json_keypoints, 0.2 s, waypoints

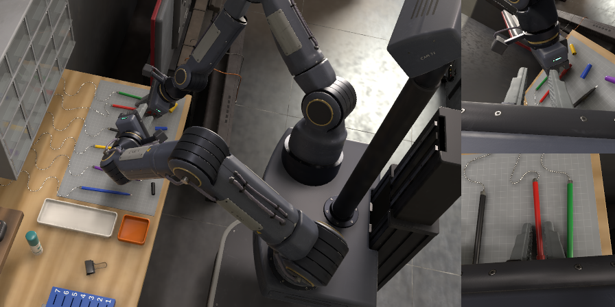R 556 -251 16, 63 3 -78, 4 -100 0, 16. L 510 -145 147, -3 -94 -35, -49 32 -81, 28. Camera 294 702 1373, -1 -54 -84, -98 -17 12
{"right": {"points": [481.0, -254.9, 109.2, 555.5, -233.1, 15.9, 557.1, -269.4, 15.8]}, "left": {"points": [513.8, -32.2, 189.3, 498.0, -136.9, 127.8, 521.6, -152.3, 166.9]}}

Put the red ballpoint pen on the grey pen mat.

{"right": {"points": [481.2, -254.7, 109.1, 555.6, -229.0, 15.8, 557.5, -273.5, 15.7]}, "left": {"points": [513.8, -32.1, 189.4, 498.1, -136.7, 127.9, 521.7, -152.2, 167.0]}}
